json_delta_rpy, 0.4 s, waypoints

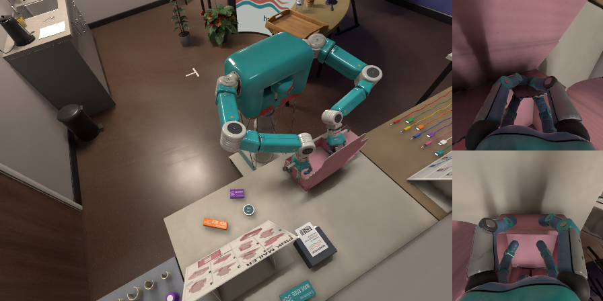R 493 -174 98, 5 0 -100, -71 70 -3, 50, tips 0 -32 123, 32 0 123, 0 32 123, -32 0 123. L 514 82 47, 52 -1 -85, 60 71 36, 1, tips 0 7 122, 9 0 122, 0 -7 122, -9 0 122. Base. Camera 799 -632 1035, -53 21 -82, 51 85 -11

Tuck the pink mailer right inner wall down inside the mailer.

{"right": {"position": {"x": -3.8, "y": -14.1, "z": 0.2}, "rotation": {"roll": 0.2, "pitch": 2.5, "yaw": 0.0}, "thumb": {"thumb_x": 0.0, "thumb_y": 0.2, "thumb_z": -0.1}, "index": {"index_x": 0.3, "index_y": 0.0, "index_z": 0.3}, "middle": {"middle_x": 0.0, "middle_y": 0.3, "middle_z": 0.2}, "ring": {"ring_x": -0.3, "ring_y": 0.0, "ring_z": -0.1}}, "left": {"position": {"x": 0.8, "y": 1.1, "z": -1.7}, "rotation": {"roll": 0.3, "pitch": 0.5, "yaw": 0.4}, "grip": 0.00, "thumb": {"thumb_x": 0.0, "thumb_y": -10.7, "thumb_z": -6.0}, "index": {"index_x": -14.9, "index_y": 2.0, "index_z": -8.8}, "middle": {"middle_x": 1.0, "middle_y": 13.0, "middle_z": -8.2}, "ring": {"ring_x": 14.1, "ring_y": 2.0, "ring_z": -8.1}}, "base": {"forward": 0.6, "left": 0.0, "turn_left": 0.0}}
